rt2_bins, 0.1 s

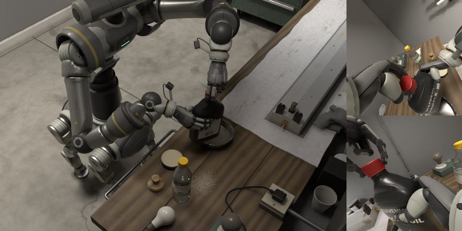R 677 -66 183, 45 83 -32, 88 -47 1, 51, tips 9 6 104, 16 70 105, 3 70 105, -11 70 102, -23 74 92. L 682 -56 284, 0 0 -100, -51 86 0, 31, tips 9 -17 104, 21 -61 105, 5 -61 105, -8 -36 47, -18 -35 43. Camera 1106 -824 1106, -41 54 -73, 79 61 1

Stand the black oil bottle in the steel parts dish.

0 128 128 128 128 128 128 139 128 128 128 128 128 128 128 128 128 128 128 128 128 128 128 128 127 128 129 129 90 203 128 129 128 128 128 128 128 127 128 128 128 128 128 128 128
